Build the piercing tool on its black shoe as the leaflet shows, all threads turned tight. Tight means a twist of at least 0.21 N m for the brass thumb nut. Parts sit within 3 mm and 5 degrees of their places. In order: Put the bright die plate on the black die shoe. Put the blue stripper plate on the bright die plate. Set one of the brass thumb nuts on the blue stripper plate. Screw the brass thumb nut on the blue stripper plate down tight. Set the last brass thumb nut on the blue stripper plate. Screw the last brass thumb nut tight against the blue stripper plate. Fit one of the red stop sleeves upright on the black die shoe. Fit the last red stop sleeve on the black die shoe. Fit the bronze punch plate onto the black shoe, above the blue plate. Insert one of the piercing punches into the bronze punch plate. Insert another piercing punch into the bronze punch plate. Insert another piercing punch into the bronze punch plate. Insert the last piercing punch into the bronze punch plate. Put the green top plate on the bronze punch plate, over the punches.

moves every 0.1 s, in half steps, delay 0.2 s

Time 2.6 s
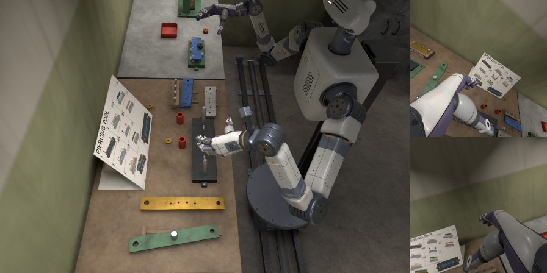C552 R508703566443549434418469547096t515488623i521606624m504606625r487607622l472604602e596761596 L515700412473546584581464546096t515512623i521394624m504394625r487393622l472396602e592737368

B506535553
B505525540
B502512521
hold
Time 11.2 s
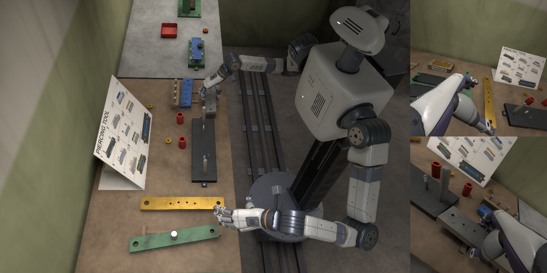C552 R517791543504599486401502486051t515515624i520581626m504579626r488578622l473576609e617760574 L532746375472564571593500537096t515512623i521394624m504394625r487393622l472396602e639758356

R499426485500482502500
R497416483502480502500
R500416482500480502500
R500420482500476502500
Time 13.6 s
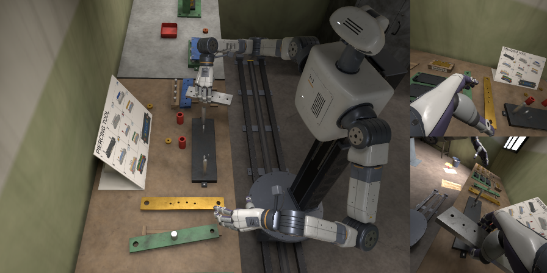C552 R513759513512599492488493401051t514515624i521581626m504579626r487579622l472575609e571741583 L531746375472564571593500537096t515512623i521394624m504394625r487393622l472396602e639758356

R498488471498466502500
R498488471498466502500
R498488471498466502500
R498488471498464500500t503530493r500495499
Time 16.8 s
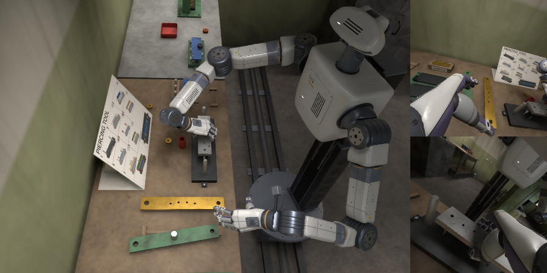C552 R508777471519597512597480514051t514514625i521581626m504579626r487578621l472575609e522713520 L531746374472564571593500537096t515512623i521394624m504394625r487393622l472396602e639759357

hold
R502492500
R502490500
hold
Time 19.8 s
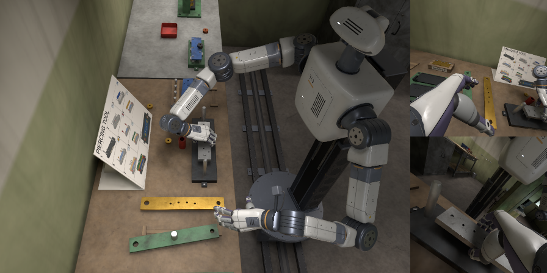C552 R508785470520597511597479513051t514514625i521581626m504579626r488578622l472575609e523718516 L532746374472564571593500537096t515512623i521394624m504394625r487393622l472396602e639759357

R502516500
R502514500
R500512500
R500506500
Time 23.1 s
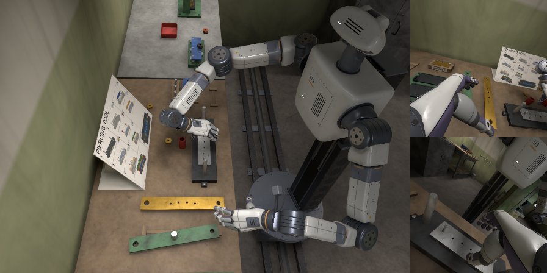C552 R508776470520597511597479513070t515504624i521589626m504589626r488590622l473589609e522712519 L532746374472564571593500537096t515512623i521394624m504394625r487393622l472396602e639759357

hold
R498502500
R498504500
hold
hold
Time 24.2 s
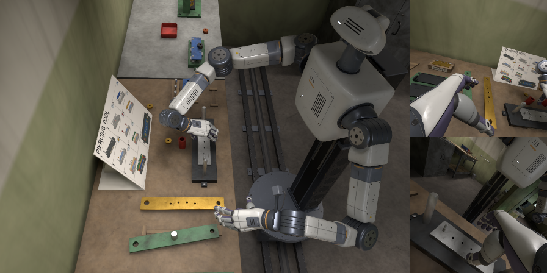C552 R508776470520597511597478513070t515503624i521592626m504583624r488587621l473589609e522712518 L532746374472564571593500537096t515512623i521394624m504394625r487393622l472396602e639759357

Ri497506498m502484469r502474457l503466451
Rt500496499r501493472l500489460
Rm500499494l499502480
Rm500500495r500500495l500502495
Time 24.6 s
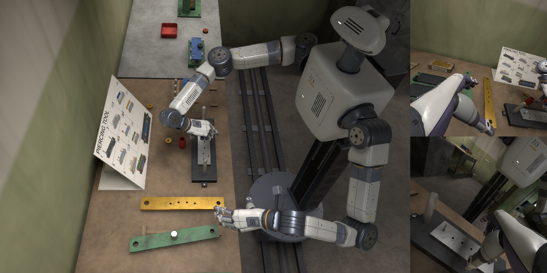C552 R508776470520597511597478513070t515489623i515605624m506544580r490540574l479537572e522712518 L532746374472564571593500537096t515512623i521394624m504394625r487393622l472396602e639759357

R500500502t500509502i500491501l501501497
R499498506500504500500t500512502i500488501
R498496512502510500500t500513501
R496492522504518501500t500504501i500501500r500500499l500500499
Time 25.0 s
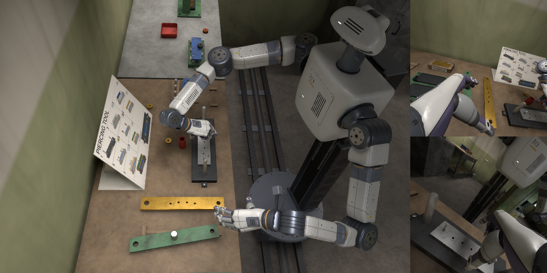C552 R508776471520597511597478512059t515495625i515594627m506544574r490540566l479539560e522712519 L532746374472564571593500537096t515512623i521394624m504394625r487393622l472396602e639759357

R493488533504526503500t500499500i500504499
R492486541504534503500t500503500i500497500
R491484545504538503500t500516500i500482500m500500497r500500498l500500498
R491484545504538503500t501527499i501474498r500500497l501500497e506482571
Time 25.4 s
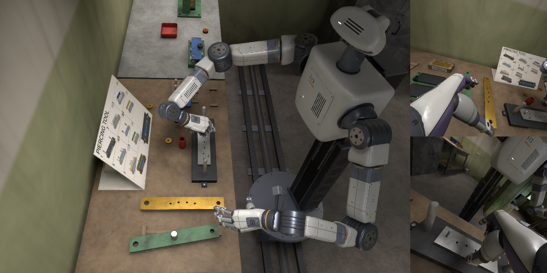C552 R507774476520597510598480498055t515499625i515594627m506544574r490540566l478539560e522712525 L532746374472564572593500537096t515512623i521394624m504394625r487393622l472396602e639759357

R491484545506538501500t501526498i502476496m500500497r500500497
R490484547506538501500t500489499i500515498m500500502r500500502l500500502
R490484547506540501500t499490500i499513500m500500502r500500502l500500502
R490482547504540501500t499480500i498521500m500500502r500500502
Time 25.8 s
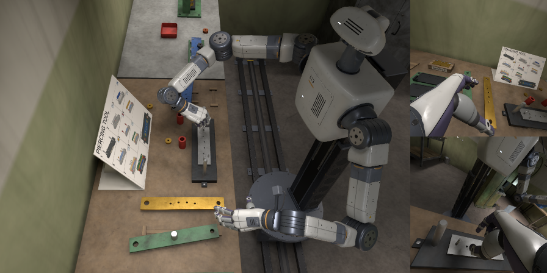C552 R505771485522597508594482470015t516525624i517566625m506544571r490540563l479539557e523709539 L532746374472564572593500537096t515512623i521394624m504394625r487393622l472396602e639759357

R492484547504538499500i499509499m500500501r500500501
R492484547506538499500l500500501
R491484545506538499500
R491484545506538499500e526480554
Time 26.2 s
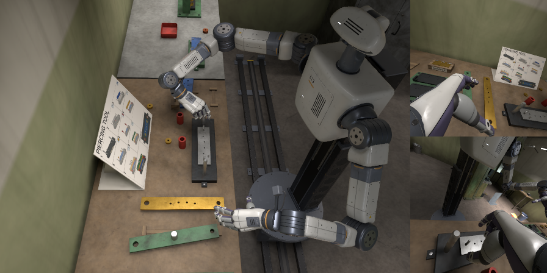C552 R503768495523597505582483444047t515505625i515590626m506544574r490540565l479539559e527707553 L532746374472564571593500537096t515512623i521394624m504394625r487393622l472396602e639759357

R491484545506538499500e528482553
R491484545504538499500e532484554
R490486547504538499500
R490486547505538497500
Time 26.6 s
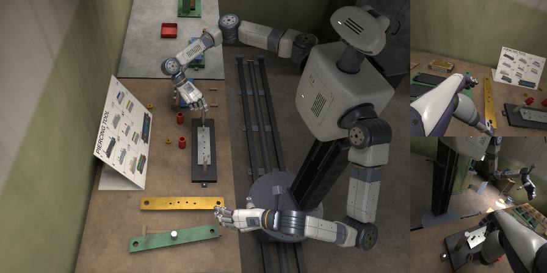C552 R502764504524597503563486423049t515503625i515591625m506544574r490540566l478539560e533704565 L532746374472564572593500537096t515512623i521394624m504394625r487393622l472396602e639759357

R490488547505540497500
R490494547505538497500
R490502547505538497500
R493508545505538497500
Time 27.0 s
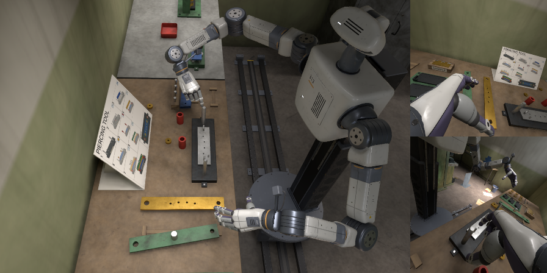C552 R499761515527596498535488407049t515503625i515591625m506544574r490540566l478539560e542702578 L532746374472564572593500537096t515512623i521394624m504394625r487393622l472396602e639759357

R492512547505538497500
R490514547503538495500
R490514547503540495500
R490514547503540496500
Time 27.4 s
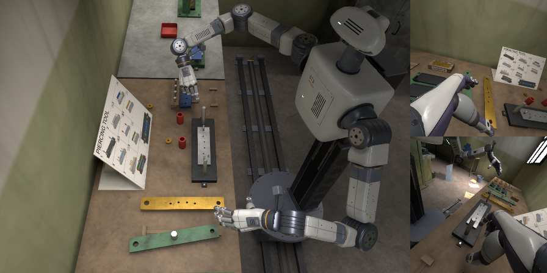C552 R498763524528596494512491401049t515503625i515591625m506544574r490540566l478539560e548702583 L532746374472564572593500537096t515512623i521394624m504394625r487393622l472396602e639759357

R490514547503538496500
R490514547503538496500
R492514547503538495500
R492514547501538494500
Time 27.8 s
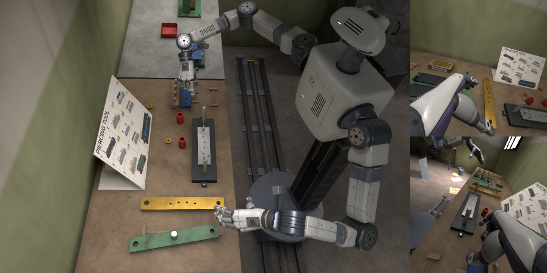C552 R496766533529595488483492402049t515503625i515591625m506544574r490540566l478539560e555701589 L532746374472564571593500537096t515512623i521394624m504394625r487393622l472396602e639759357

R490514547501538494500
R490514547501538496500
R492514547501540496500
R492514547501538494500
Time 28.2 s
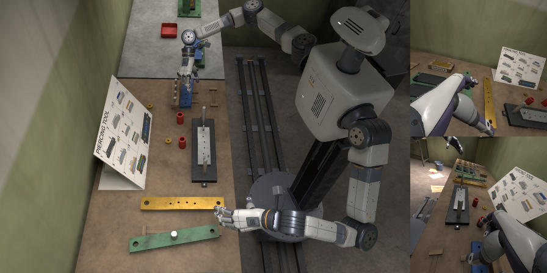C552 R494769544528594480454495412049t515503625i515591625m506544574r490540566l478539560e563700595 L532746374472564571593500537096t515512623i521394624m504394625r487393622l472396602e639759357

R493514545499538494500
R492514547499538496500
R492516547499538496500
R492514547499538494500
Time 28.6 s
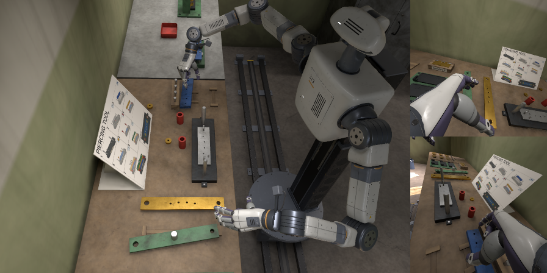C552 R492772552526593473433497426049t515503625i515591625m506544574r490540566l478539560e568700597 L532746374472564571593500537096t515512623i521394624m504394625r487393622l472396602e639759357

R492514547499540494500
R492514547499540496500
R492516547499538496500
R494514548497538495500
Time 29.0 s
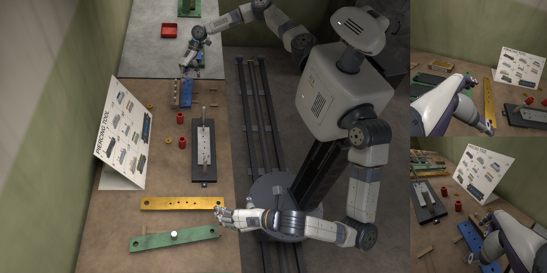C552 R490775562521591465415499447049t515503625i515591625m506544574r490540566l478539560e573698599 L532746374472564571593500537096t515512623i521394624m504394625r487393622l472396602e639759357

R492514547497538495500
R494516548496538497500
R493520545496538497500
R493530543496538497500
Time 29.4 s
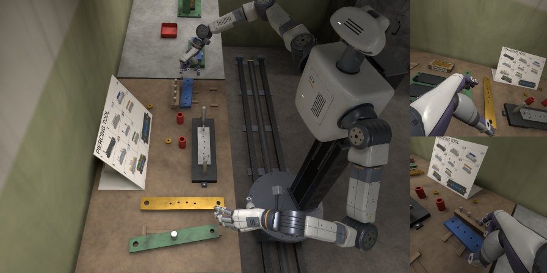C552 R489778572513590458404502473049t515503625i515591625m506544574r490540566l478539560e577697601 L532746374472564571593500537096t515512623i521394624m504394625r487393622l472396602e639759357

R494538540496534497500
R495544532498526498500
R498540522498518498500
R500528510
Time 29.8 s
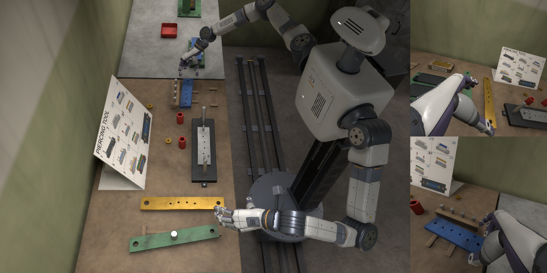C552 R487784580504588453400503498049t515503625i515591625m506544574r490540566l478539560e578697601 L532746374472564571593500537096t515512623i521394624m504394625r487393622l472396602e639759357

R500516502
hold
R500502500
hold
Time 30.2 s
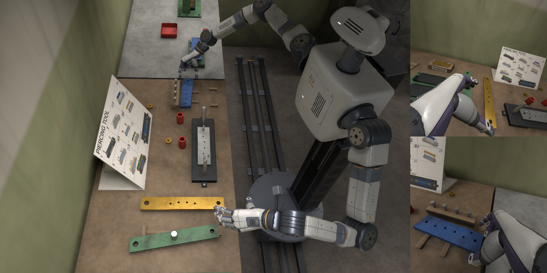C552 R487790582502588453400504503049t515503625i515591625m506544574r490540566l478539560e576699601 L532746374472564571593500537096t515512623i521394624m504394625r487393622l472396602e639759357

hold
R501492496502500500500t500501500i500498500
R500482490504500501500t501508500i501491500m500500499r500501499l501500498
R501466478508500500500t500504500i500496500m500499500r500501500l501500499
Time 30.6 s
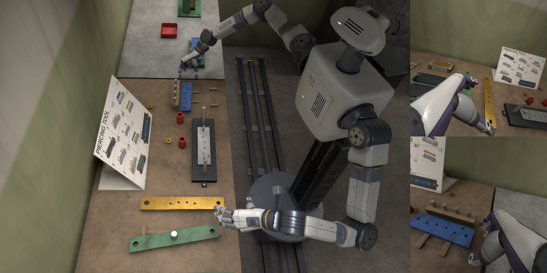C552 R487790582502588453400504503049t515503625i515591625m506544574r490540566l478539560e576699600 L532746374472564571593500537096t515512623i521394624m504394625r487393622l472396602e639759357

R499454465513500499500t500499500i500501500m500500501r500500501
R498454453516500499500m500500501r500500501l500500501
R497462446520498500500t500497500
R498472442523498499500
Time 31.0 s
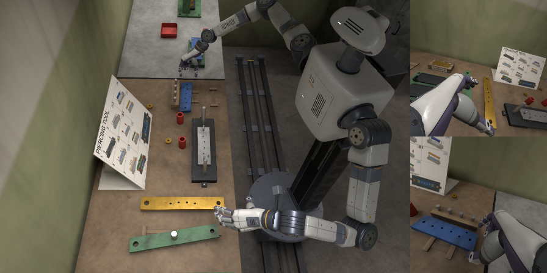C552 R487781576502592461400504504046t515505625i515588625m506543574r490540566l479539559e580695602 L532746374472564571593500537096t515512623i521394624m504394625r487393622l472396602e639759357

R498484438525498499500
R497492434527498499500
R497496426529498500500
R496496422531498500500
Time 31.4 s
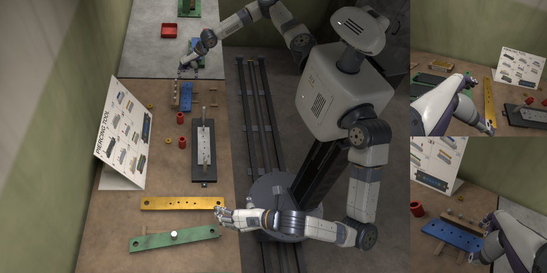C552 R487777565503597475400504503047t515504625i515589625m506544574r490540566l479539560e580695602 L532746374472564571593500537096t515512623i521394624m504394625r487393622l472396602e639759357

R495498417533498499500
R495500415533498499500
R495504417533498501500
R497508418533498501500
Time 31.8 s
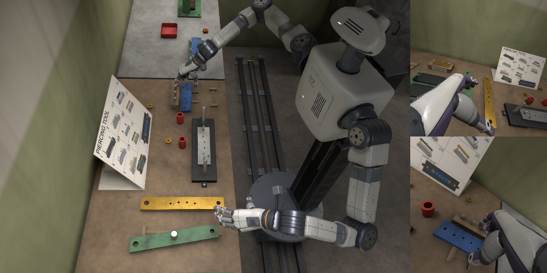C552 R486777549504600497400504502047t515504625i515589625m506544574r490540566l479539560e572699599 L532746374472564571593500537096t515512623i521394624m504394625r487393622l472396602e639759357

R497520426529498500500
R499534436525498499500
R499548455518500500500
R500552469512500500500
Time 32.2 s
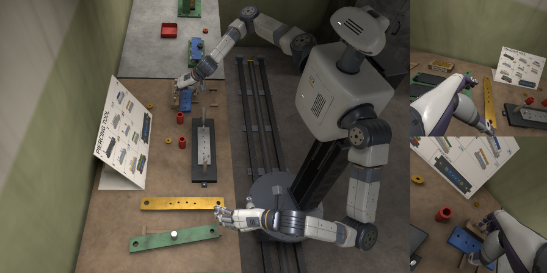C552 R485780534504598518400504502047t515504625i515589625m506544574r490540566l479539560e558707591 L532746374472564571593500537096t515512623i521394624m504394625r487393622l472396602e639759357

R501540486
R501524496
R500510500
hold
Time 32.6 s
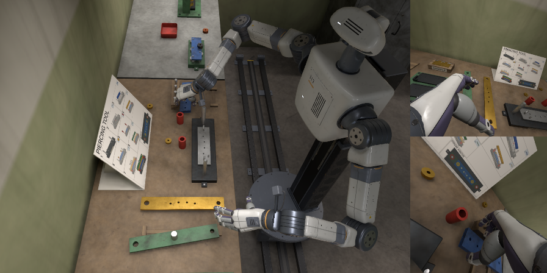C552 R485788528504597526400504502047t515504625i515589625m506544574r490540566l479539560e551714583 L532746374472564571593500537096t515512623i521394624m504394625r487393622l472396602e639759357

R500500500
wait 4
R500498502
hold
hold
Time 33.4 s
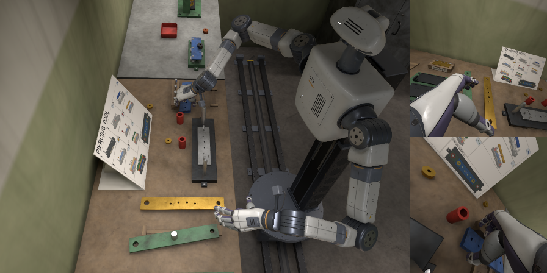C552 R485789529504597526400504502047t515504625i515589625m506544574r490540566l479539560e551715583 L532746374472564571593500537096t515512623i521394624m504394625r487393622l472396602e639759357

hold
R500506498
R500514498502500500500
R500526498
R500536500
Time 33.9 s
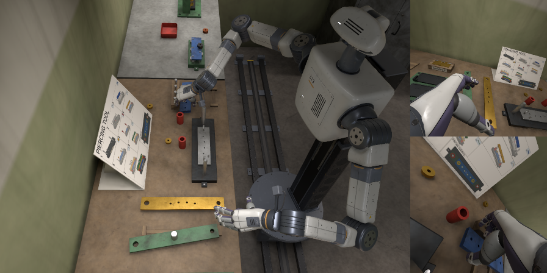C552 R485790529504597526400504502047t515504625i515589625m506544574r490540566l479539560e551715583 L532746374472564571593500537096t515512623i521394624m504394625r487393622l472396602e639759357

R500538500
R500532500
R500522500
R500514500
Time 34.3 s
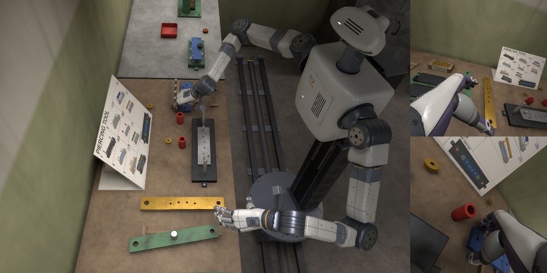C552 R485797529504596526400504502047t515504625i515589625m506544574r490540566l479539560e550718581 L532746374472564571593500537096t515512623i521394624m504394625r487393622l472396602e639759357

hold
hold
hold
Rt500511500i500488500
hold
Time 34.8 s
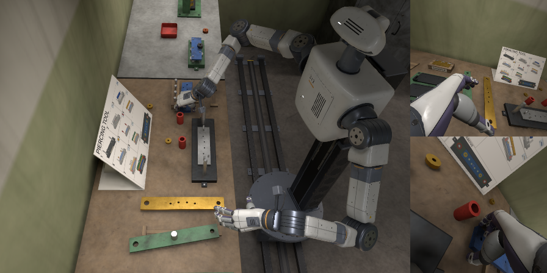C552 R485799529504596526400503502047t515504625i515589625m506544574r490540566l479539560e550719581 L532746374472564571593500537096t515512623i521394624m504394625r487393622l472396602e639759357

Rt500510500i501488500
Rt500498500i501492500
Rt501515498i502483498m500500498r500500498l500500499
Rt502533492i504467491m500500497r500500497l500500497
Rt504547485i506457484m500500497l501500497
Ri506457483m500500497r500500497
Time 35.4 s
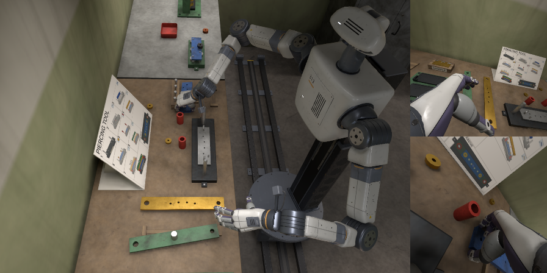C552 R485799529504596526400503502035t515511625i515579626m506544574r490540566l479539559e550719581 L532746374472564571593500537096t515512623i521394624m504394625r487393622l472396602e639759357

Rt505547484i507453481m500500497r500500497l501501498
Rm500500497l501500498
Ri507453481m500500497r500500497l500500498
Rm500500497l500500498
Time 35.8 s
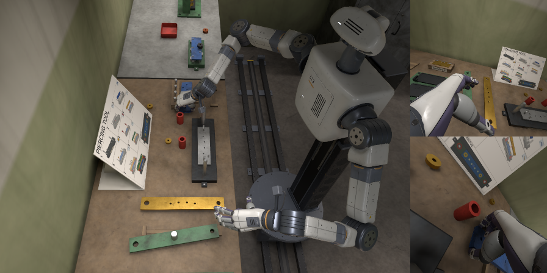C552 R485799529504596526400503502032t515515625i515579625m506544569r490540562l479540556e550719581 L532746374472564571593500537096t515512623i521394624m504394625r487393622l472396602e639759357

hold
R500498500t505545484m500500497r500501497l500501498
R500494500
R500488500498500502500
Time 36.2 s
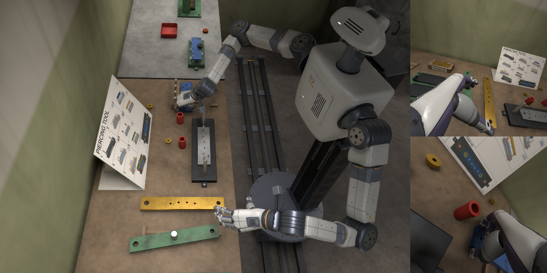C552 R485799529504596526400504502031t515515625i515580625m506544566r490540559l479540553e550719581 L532746374472564571593500537096t515512623i521394624m504394625r487393622l472396602e639759357

R502482500495500505500m500501498r500501499l500501499
R506476501490500510500
R508476502487500514500
R508472502485498515500r499501499
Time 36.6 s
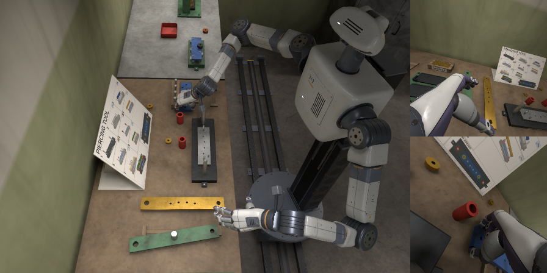C552 R485797529502597524400502501032t515516624i515580625m506544563r490541557l478541552e551718582 L532746375472564571593500537096t515512623i521394624m504394625r487393622l472396602e639759357

R512474502485498515500
R516478501485496513500
R524486501488490510500
R532490503493484505500
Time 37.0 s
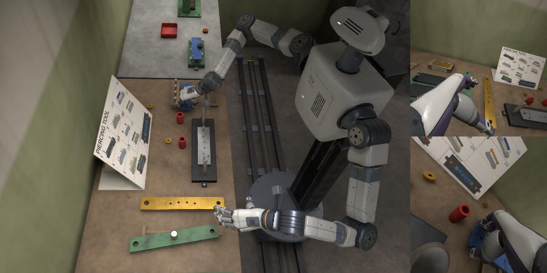C552 R487793529491599513400491500032t515516624i515580625m506545563r490542556l478542551e556715587 L532746375472564571593500537096t515512623i521394624m504394625r487393622l472396602e639759357

R538492506498478502500
R542494507500476502500
R541498508500478502500
R539498510502478500500
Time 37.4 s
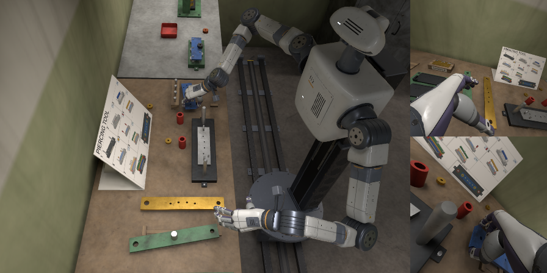C552 R493791529487599508401488488032t515516624i515580625m506545563r490542556l478542551e562711593 L532746374472564572593500537096t515512623i521394624m504394625r487393622l472396602e639759357

R533502509506482501500
R524508505511486504500
R516516499517492508500
R511520498519496508500
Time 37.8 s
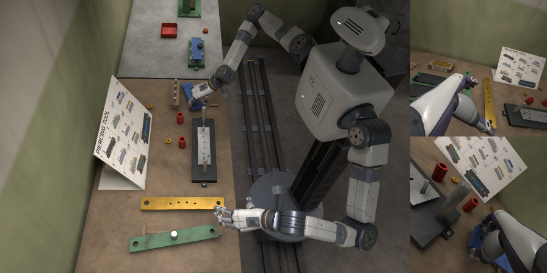C552 R500792531486599508404488473032t515516624i516580625m506545563r490542556l478542551e568707596 L532746374472564571593500537096t515512623i521394624m504394625r487393622l472396602e639759357

R509520498517496506500
R506516499512498502500
R504510499
R502506500502500502500
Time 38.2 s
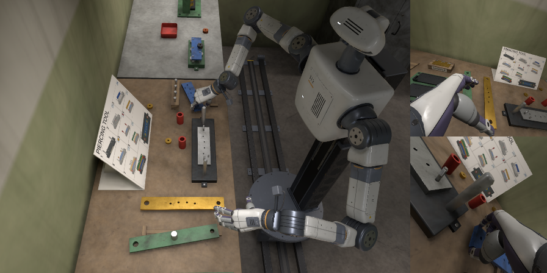C552 R502797531481596520406488467032t515516624i515580625m506545563r490542556l478542551e566710595 L532746374472564571593500537096t515512623i521394624m504394625r487393622l472396602e639759357

Rt507544484r500501499l500500499
R500500500
hold
hold
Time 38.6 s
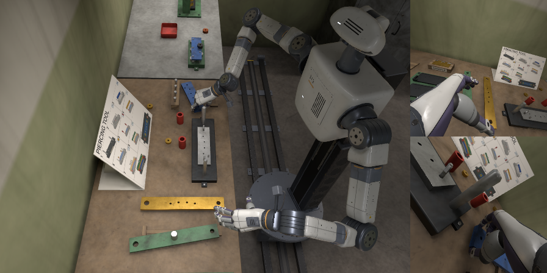C552 R502798531480596521406488467032t515516624i516580625m506545563r490543556l478542551e566712594 L532746374472564571593500537096t515512623i521394624m504394625r487393622l472396602e639759357

R502502500t505534490i504461488
Rt502512498i501486498
Rt500499500i500501500
Rt500497500i500503500
Rt500495500i500505500
Rt501485499i500512500m500499505r500498504l501498502
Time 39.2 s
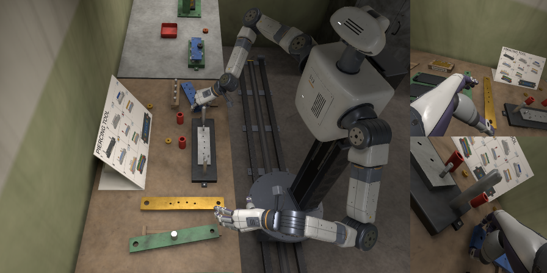C552 R503798531480596521406488467034t514514624i516582625m506545563r490543555l478542551e566712594 L532746374472564571593500537096t515512623i521394624m504394625r487393622l472396602e639759357

Rt501486500m500498507r500499503l501498505
Rt501488500i499503500m500499509r500498507l500499504
Rt502494500i500496500m500500506r500499504l500501504
R500500500t502497500i500496500m500501504l501499504
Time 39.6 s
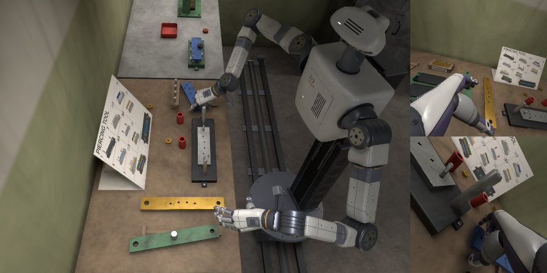C552 R503798531480596521406487467051t514502624i516594625m506543568r490542559l478540554e566712594 L532746374472564571593500537096t515512623i521394624m504394625r487393622l472396602e639759357

R500494500t502499500i500498500r500500502l501499504
R500478500t502500500r500500502
R498462500t500503500m500500501r500500502
R498448500t499504500r500500502
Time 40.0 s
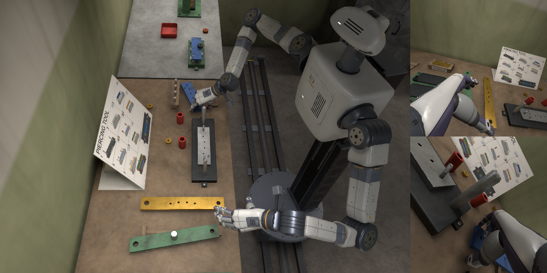C552 R503797531480596521406488467053t516499624i515590625m506544573r490541563l479539558e566712594 L532746374472564571593500537096t515512623i521394624m504394625r487393622l472396602e639759357

R500446500t499504500r500500502
R500456500
R500470500
hold
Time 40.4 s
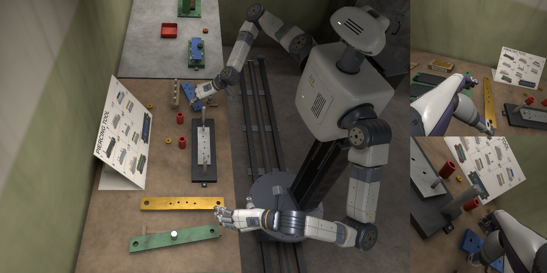C552 R503787531480596521406487467048t515503624i515589625m506544574r490540566l479539559e568707596 L532746374472564572593500537096t515512623i521394624m504394625r487393622l472396602e639759357

R500496500
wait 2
Ri500501500m500500501
Rt500496501i502505501m499501512
Rt500491500i505510500m499512532
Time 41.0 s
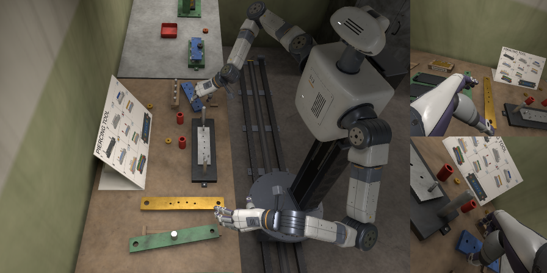C552 R503784531480596521406487467048t515504624i515589625m506544574r490540566l479539559e569706597 L532746374472564571593500537096t515512623i521394624m504394625r487393622l472396602e639759357

Rt500486499i506513499m499541546
Rt500488498i507511498m501554538
Rm501549518
Rm501527502
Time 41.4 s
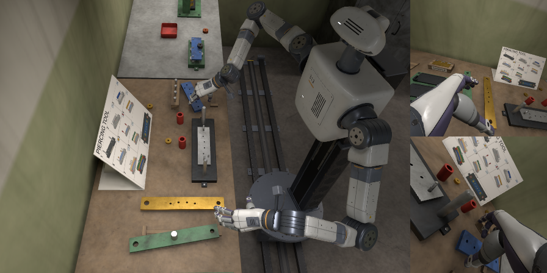C552 R503784531480596521406487467077t515492624i520602625m505567617r490540566l479539559e569706597 L532746374472564571593500537096t515512623i521394624m504394625r487393622l472396602e639759357

Rm501512499
hold
Rt500504501i500497501m500497500
R497498505498500498500t500516501i500484501m500488500
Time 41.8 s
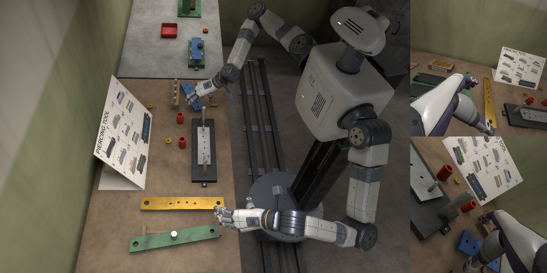C552 R503784531480596521406487467096t515488623i524606624m507606625r490540566l479539559e569706597 L532746374472564571593500537096t515512623i521394624m504394625r487393622l472396602e639759357

R493496515497500495500m500488500
R485492534491498492500t500508500i500489500m500488500
R477486554486496487500t500509500m500494500r500500499
R469486571481494482500t500501500m500496500r500499500
